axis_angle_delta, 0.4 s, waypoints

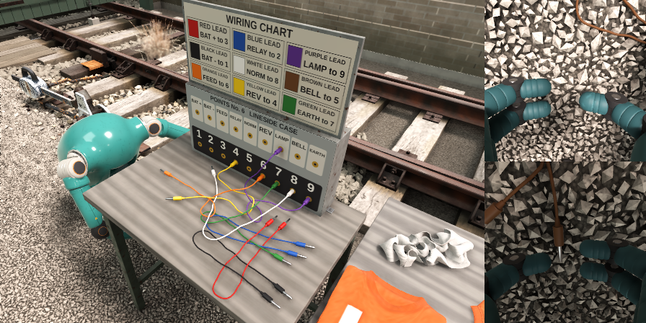R 461 -37 65, 1 -1 -100, 97 -25 1, 25, tips 0 -22 130, 12 21 131, -12 21 130. L 383 256 132, -2 1 -100, 32 -95 -1, 25, tips 0 21 129, 12 -20 130, -12 -20 131. Base. Camera 1529 -747 1705, -47 64 -62, 80 60 1

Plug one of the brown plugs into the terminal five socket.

right position: -0.6 0.9 -5.8; rotation: 0.05 -0.27 0.96 0.7; thumb: 0.0 0.0 0.0; index: 0.0 0.0 0.0; middle: 0.0 0.0 0.0
left position: 0.0 0.0 0.1; rotation: -0.50 -0.73 0.47 0.1; gripper: 2.5; thumb: 0.0 0.0 0.1; index: 0.0 0.0 0.0; middle: 0.0 0.0 0.0
base: 0.0 0.0 0.0
